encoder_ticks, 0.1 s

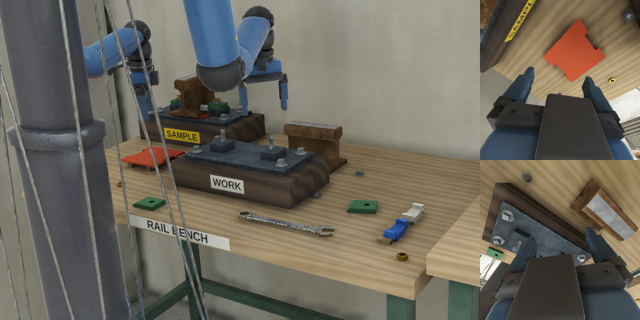R joints -7 10 96 0 -106 -28, 493 -167 174, 0 -1 -100, 57 -82 1, 94. L joints -1 12 88 0 -100 -66, 511 206 142, 0 0 -100, -92 -39 0, 94. Torso joints 812. Base. Camera -1077 -818 631, 86 40 -33, 40 -91 -8
1969,2162,3140,2044,843,1728,94,2035,2185,3044,2049,912,1297,94,812,0,0,2048

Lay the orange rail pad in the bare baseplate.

1881,2166,3097,2048,879,1703,94,2103,2177,2999,2048,968,1007,94,812,0,0,2048
